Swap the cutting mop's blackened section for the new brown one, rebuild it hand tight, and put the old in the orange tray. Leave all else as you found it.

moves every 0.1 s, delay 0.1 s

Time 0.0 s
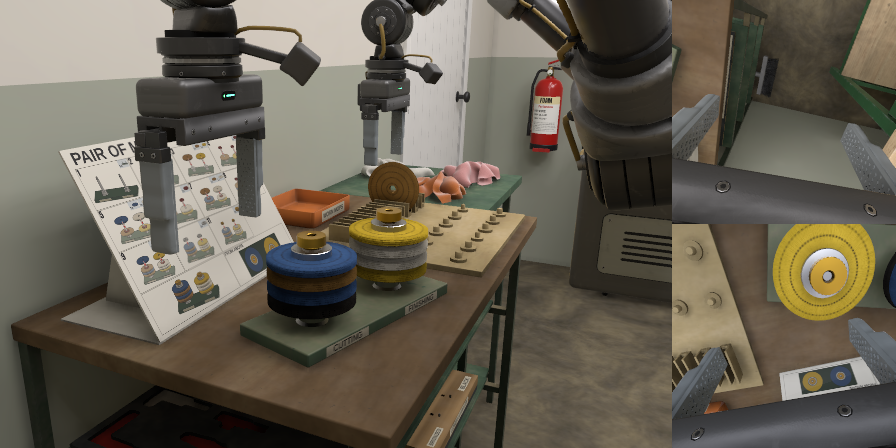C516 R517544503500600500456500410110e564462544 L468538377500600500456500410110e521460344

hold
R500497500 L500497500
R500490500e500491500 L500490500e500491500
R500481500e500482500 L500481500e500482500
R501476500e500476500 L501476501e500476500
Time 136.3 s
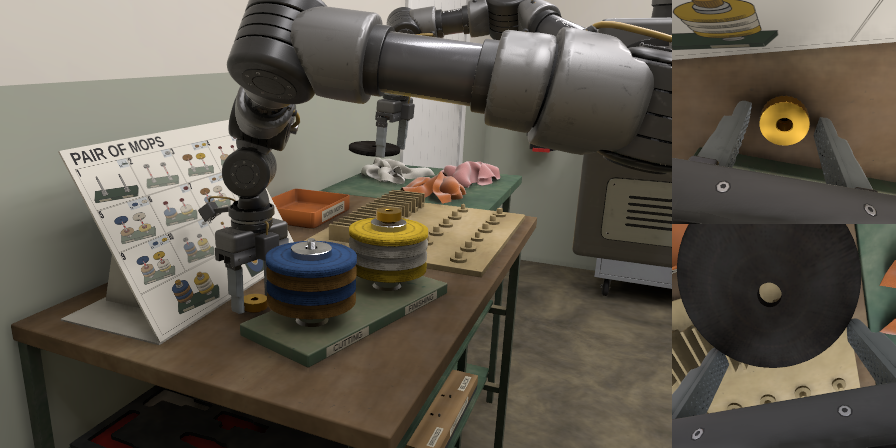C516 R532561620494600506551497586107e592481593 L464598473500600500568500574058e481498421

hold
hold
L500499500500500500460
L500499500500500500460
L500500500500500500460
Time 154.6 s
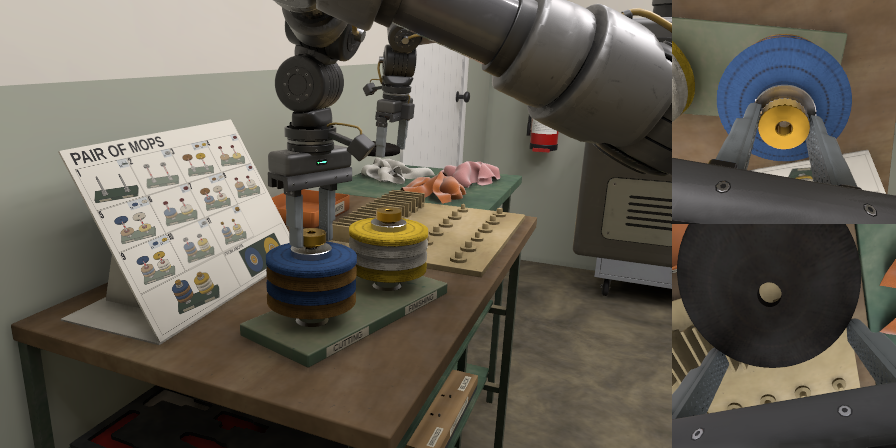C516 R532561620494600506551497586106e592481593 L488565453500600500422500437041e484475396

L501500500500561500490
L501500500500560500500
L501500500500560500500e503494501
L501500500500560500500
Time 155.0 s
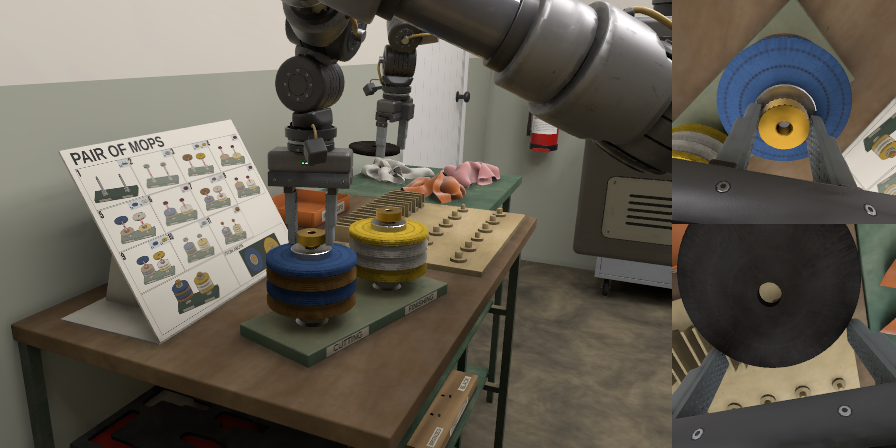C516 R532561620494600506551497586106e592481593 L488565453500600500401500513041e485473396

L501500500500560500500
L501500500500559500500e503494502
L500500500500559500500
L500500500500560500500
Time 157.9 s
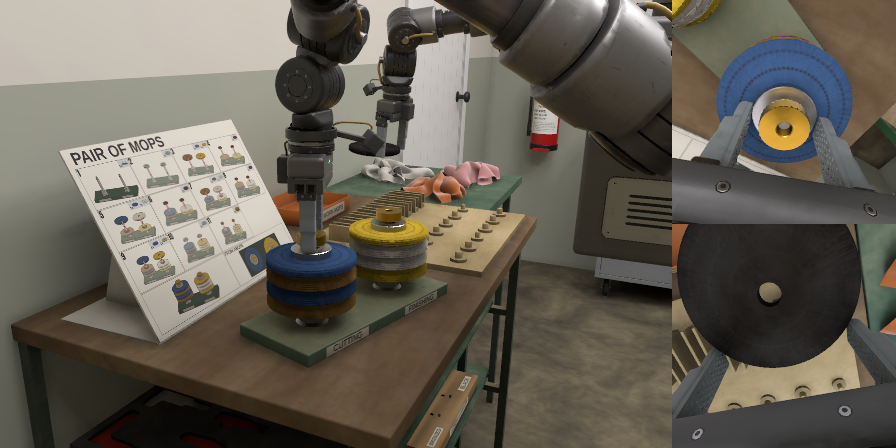C516 R532561620494600506551497586106e592481593 L488565453500600500491500400056e490463400

L500500500500447500500e498504498
L499500500500441500500
L500499500500440500500
L500499500500440500500e497504496
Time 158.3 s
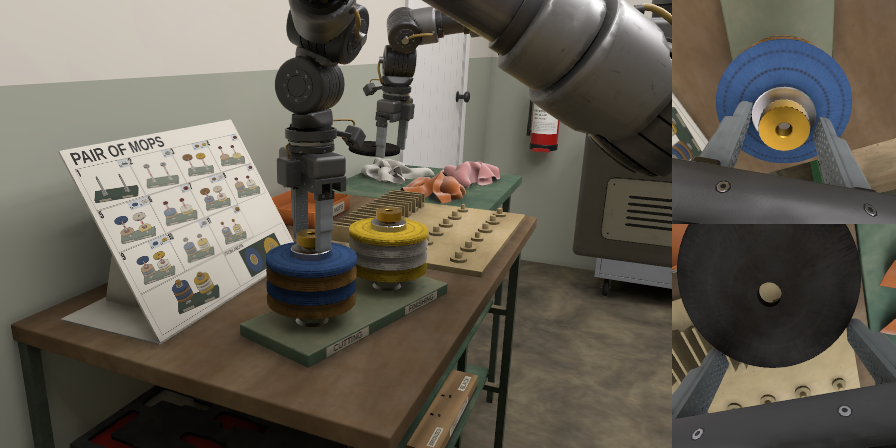C516 R532561620494600506551497586106e592481593 L488565453500600500559500419055e489465399

L500500499500440500500
L500500499500441500500
L500500500500441501500
L500500500500440501500e497505498
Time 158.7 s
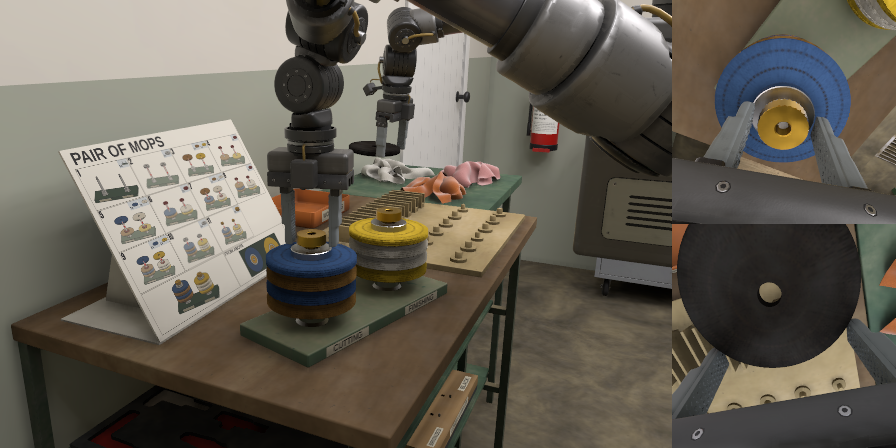C516 R532561620494600506551497586106e592481593 L488565453500600500599500487052e488467398

L500500500500440500500
L500500500500440500500e498504498
L500500500500440500500
L501500500500440500500
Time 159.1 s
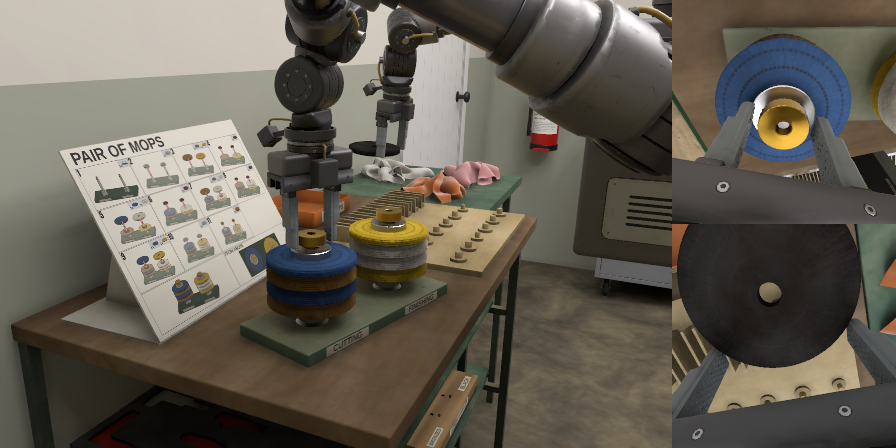C516 R532562620494600506551497586106e592481593 L488565453500600500577500564052e487470397

L501500500500441500500e497504499
L500500500500441500500
L500500499500440500500
L500500499500440500500
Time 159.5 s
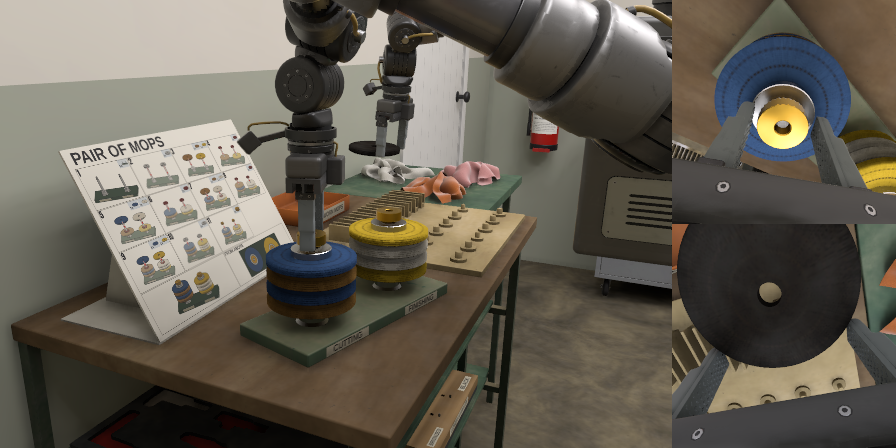C516 R532561620494600506551497586106e592481593 L488565453500600500506500600052e486471397

L500500500500441500500e499504500
L500500500500441500500
L500500500500440500500
L501500500500441500500e498504500
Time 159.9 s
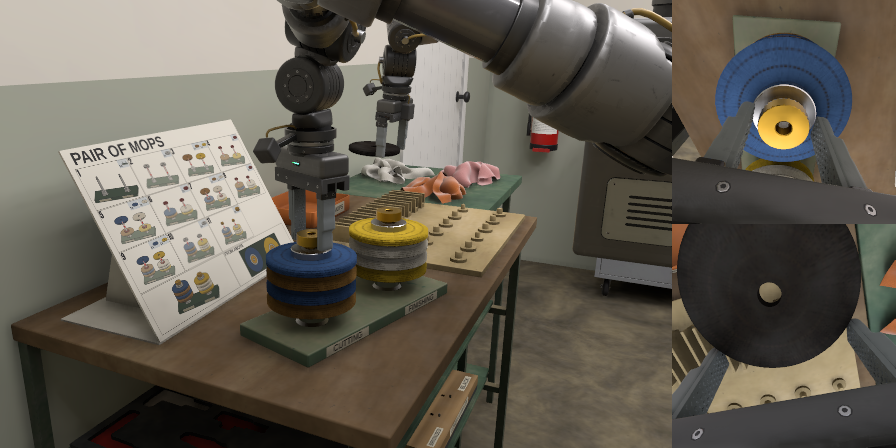C516 R532562620494600506551497586106e592481593 L488565453500600500431500572052e485474396

L500500500500441500500
L500500500500440500500
L500500500500440500500e500501500
L500500500500440500500e503493502
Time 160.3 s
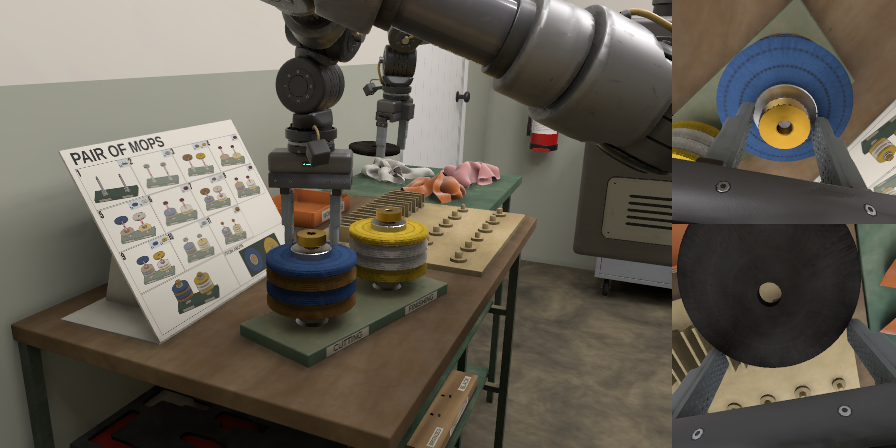C516 R532561620494600506551497586106e592481593 L488566453500600500400500499052e484476395

L501499499500440500500
L501499500500440500500e500500500
L500500499500455500460
L499500500500481500460
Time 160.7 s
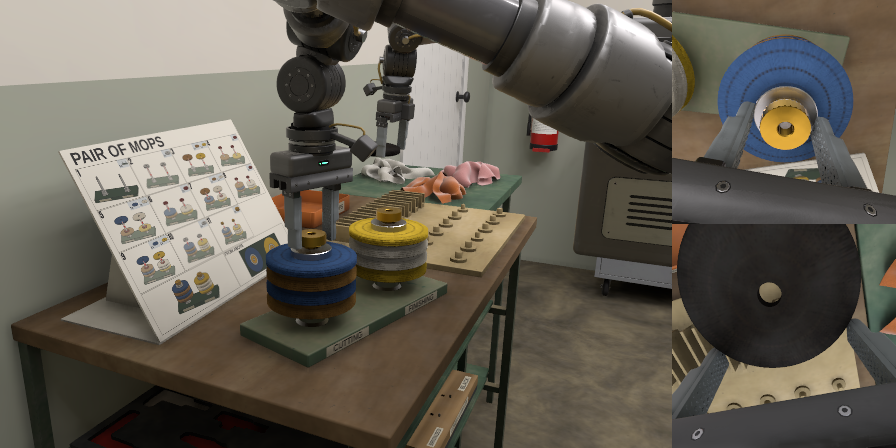C516 R532562620494600506551497586106e592481593 L488565453500600500432500427052e484475396

L500500500500512499460
L501500500500538499500
L501500500500554500460e502495500
L501500500501559500490
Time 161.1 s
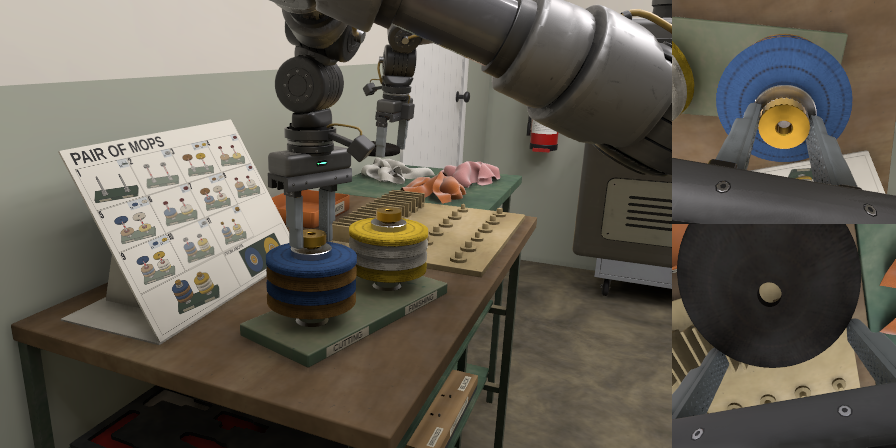C516 R532561620494600506551497586106e592481593 L488565453500600500417500444041e484475396

L501500500500560500490e503493501
L501500500500560500490
L501500500500560500500
L501500500500559500500e503493501
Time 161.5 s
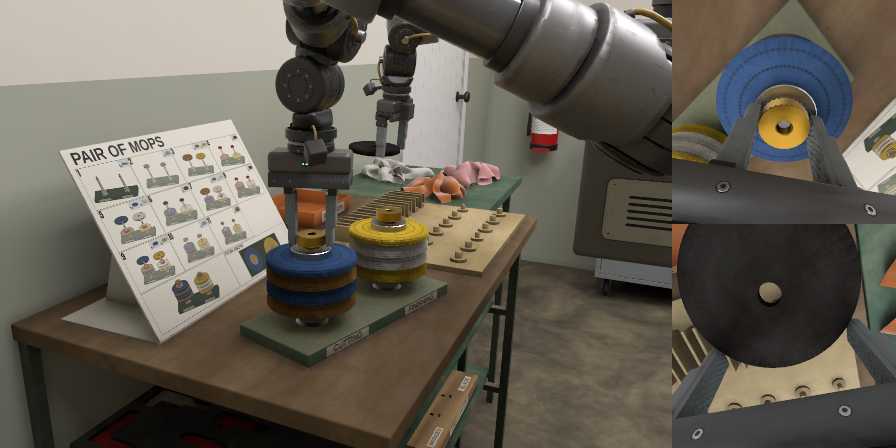C516 R532561620494600506551497586106e592481593 L488565453500600500403500523041e485473396

L501500500500559500500
L500500500500560500500
L500500500500560500500e503495502
L500500500500560500500
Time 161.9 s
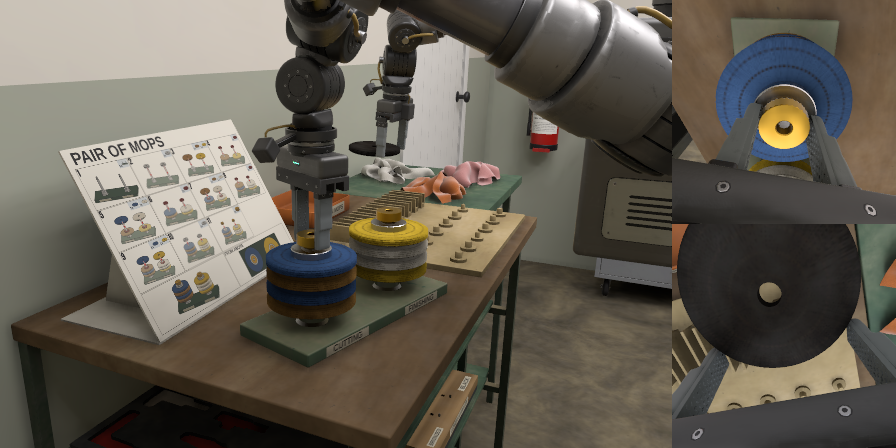C516 R532561620494600506551497586106e592481593 L488565453500600500450500587041e486471397

L500500500500560500500
L500500500500560500500e503494503
L500500500500560500500
L500500500500560500500
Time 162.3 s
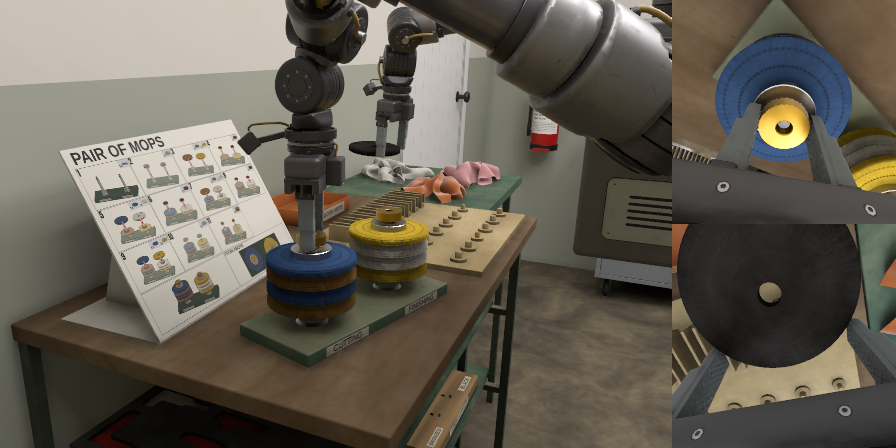C516 R532561620494600506551497586106e592481593 L488566453500600500530500595041e487469397

L500500500500559500500e504494504
L500500501500559500500
L500500501500559500500
L500500501500560500500
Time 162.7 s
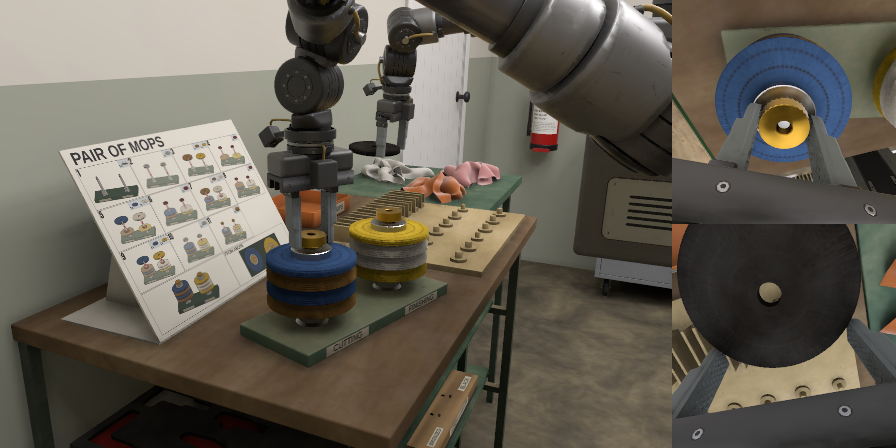C516 R532561620494600506551497586106e592481593 L488566453500600500590500544041e489466398

L500500501500560500500e498503500
L501500501500560500500
L501500501500559500500
L501500501500560500500
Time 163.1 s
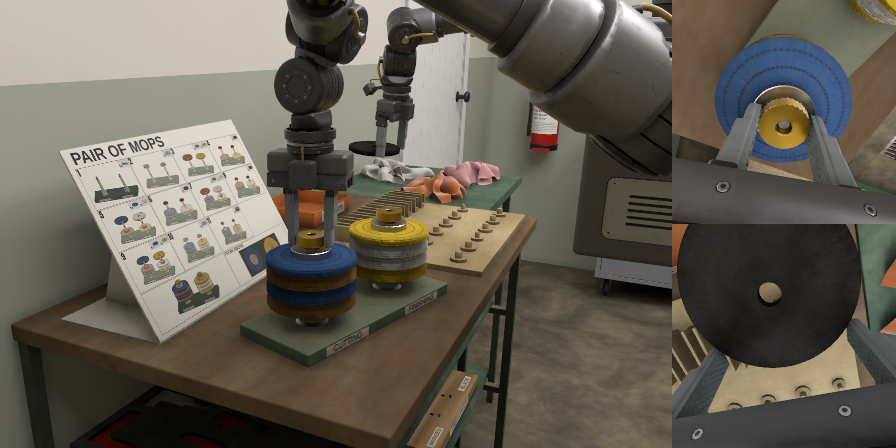C516 R532561620494600506551497586106e592481593 L488566453500600500593500464041e488466398

L501500501500560500500
L501500501500560500500e498503498
L501500501500559500500
L501500501500560500500
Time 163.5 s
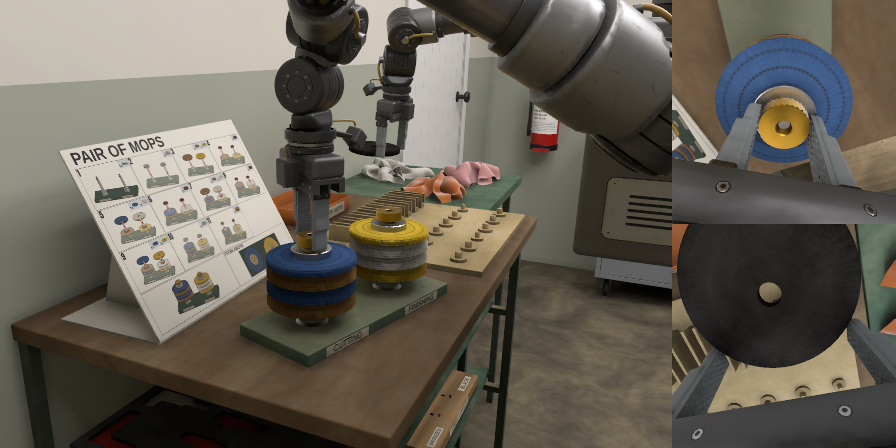C516 R532562620494600506551497586106e592481593 L488566453500600500537500407041e489466399

L501500500500547500500
L501500500500526500500
hold
hold
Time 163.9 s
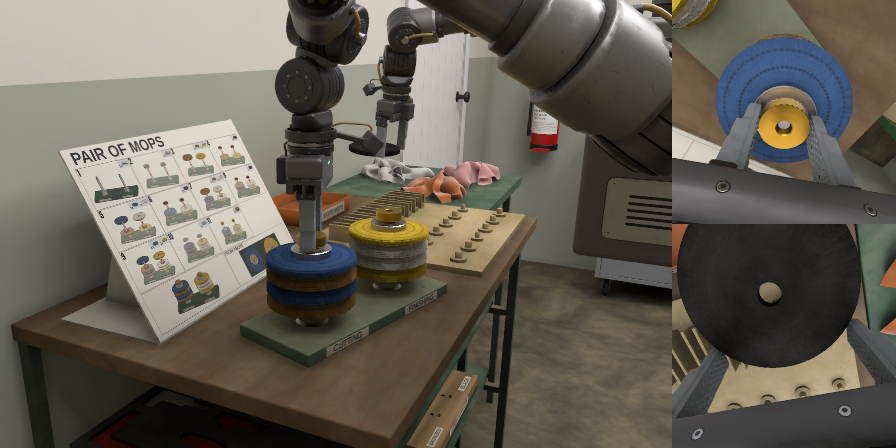C516 R532562620494600506551497586106e592481593 L488566453500600500485500401041e489466399

hold
L501500500500495500515
L501500500500488500511
L501500500500471500500e499501499
L501500500500454500500
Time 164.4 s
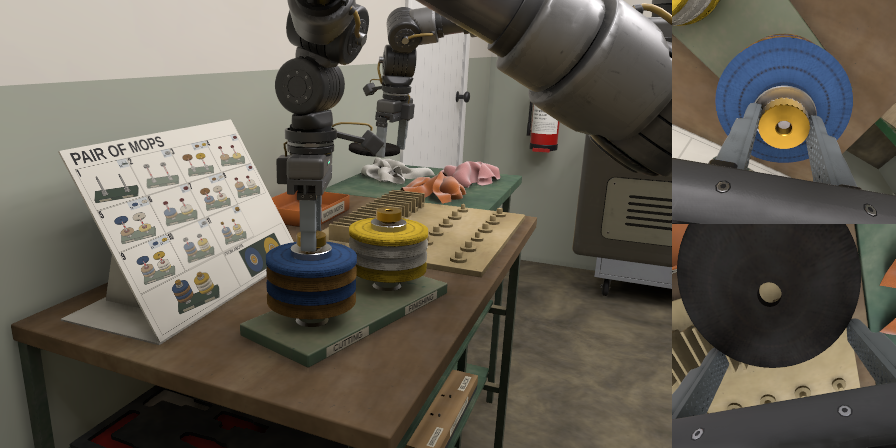C516 R532561620494600506551497586106e592481593 L488566453500600500491500400041e489466399

L500500500500444500500
L500500500501442500500e497505497
L500500500501442500500
L500500500500442500500
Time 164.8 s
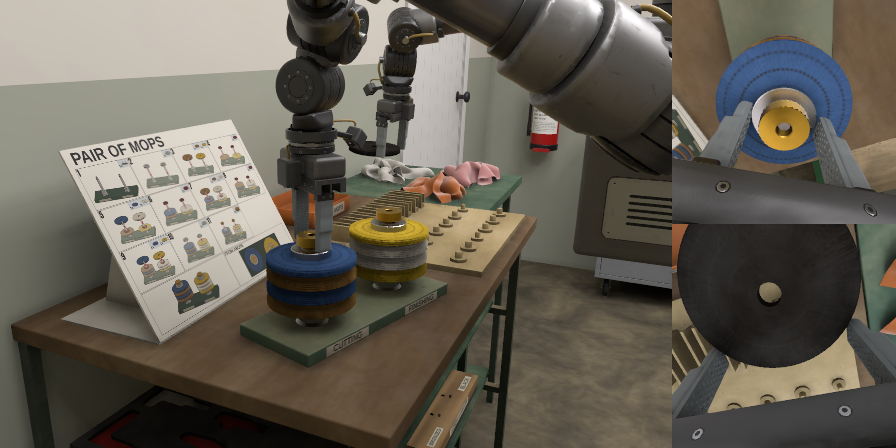C516 R532561620494600506551497586106e592481593 L488566453500600500557500418056e488468398

L500500500500442500500
L500500499500441500500e498505498
L500500500500441500500
L501500499500442500500
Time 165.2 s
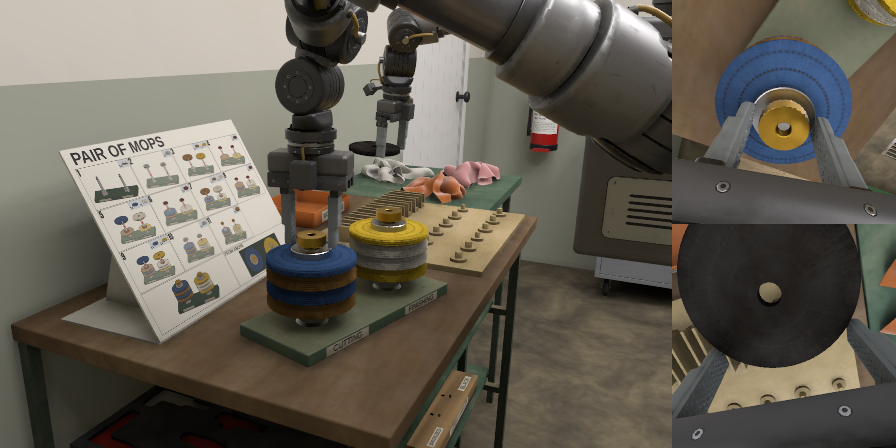C516 R532562620494600506551497586106e592481593 L488566453500600500599500483052e486470397

L501500500500442500500
L500500500500442500500e498503498
L499500500500442500500
L500499500500442500500
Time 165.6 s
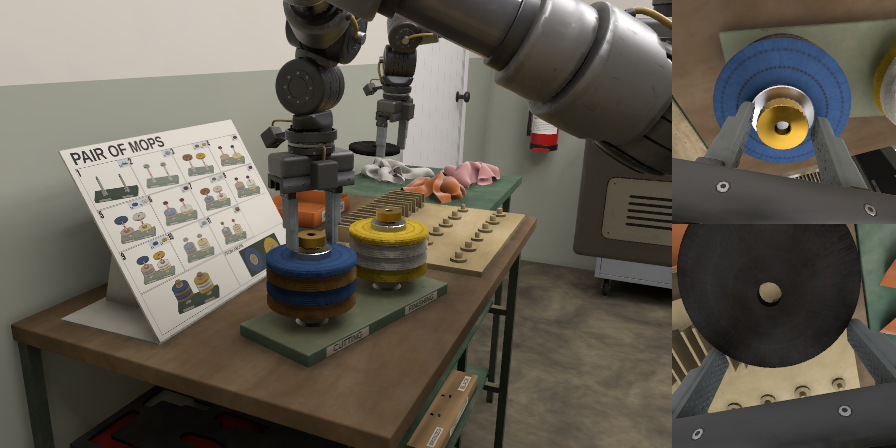C516 R532561620494600506551497586106e592481593 L488566453500600500581500559052e485472397

L501500500500443500500
L500500499500442500500e499503499
L500500499500442500500
L500499500500441500500
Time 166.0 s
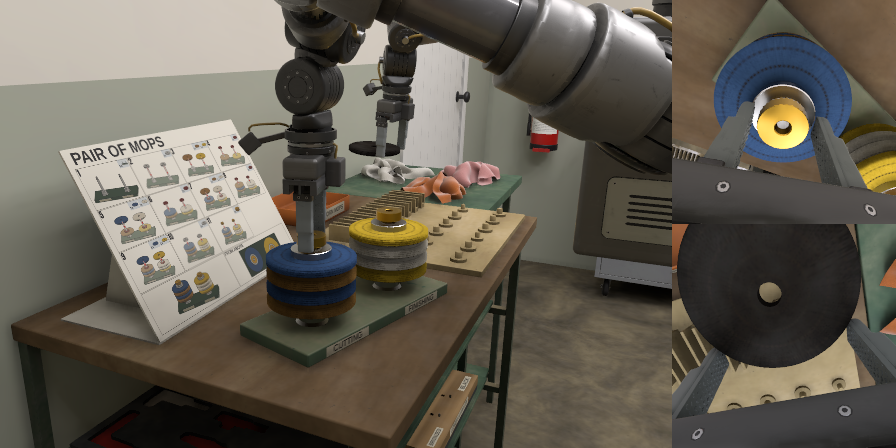C516 R532562620494600506551497586106e592481593 L488566453500600500515500599052e484474396

L501500500500442500500
L500500500500442500500
L500500500500442500500e500500501
L500500500500442500500e504491503
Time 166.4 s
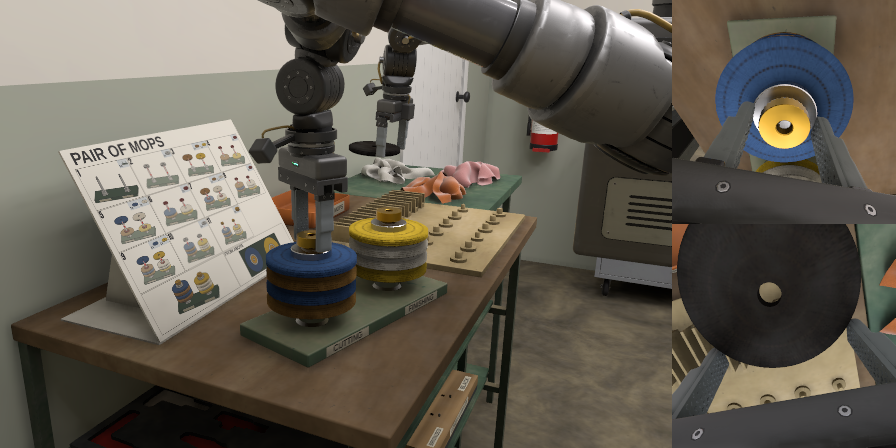C516 R532561620494600506551497586106e592481593 L488566453500600500439500579052e483477395

L501500500499442500500
L501500500500442500500
L500500500500442500500e498504499
L499500499500442500500
